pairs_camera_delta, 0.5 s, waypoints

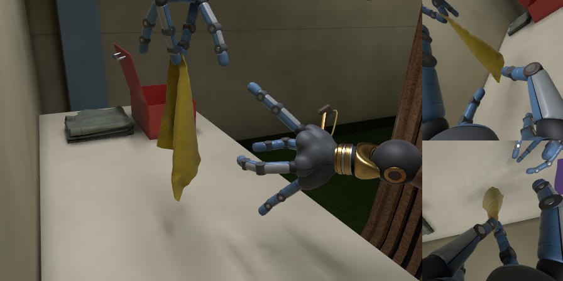R -69 -194 798, -2 93 38, -59 29 -75, 0, tips 0 -1 180, 116 0 177, 1 13 185, -116 0 177. L 91 29 787, -86 -4 50, 49 -32 81, 60, tips 0 40 179, 146 0 158, 0 -40 179, -140 0 163. Base. Camera 575, 2 -92 -38

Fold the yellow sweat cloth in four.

R: position x=+1 y=-3 z=+6 rotation rx=+0.4 ry=-18.5 rz=-7.7 thumb thumb_x=+0 thumb_y=+22 thumb_z=-15 index index_x=+0 index_y=+0 index_z=+0 middle middle_x=-1 middle_y=-44 middle_z=-29 ring ring_x=+0 ring_y=+0 ring_z=+0 | L: position x=+0 y=+0 z=+0 grip=+1 thumb thumb_x=+0 thumb_y=+1 thumb_z=+0 index index_x=+0 index_y=+0 index_z=+0 middle middle_x=+0 middle_y=-1 middle_z=+0 ring ring_x=-6 ring_y=+0 ring_z=-6 | base forward=+0 left=+0 turn_left=+0.0
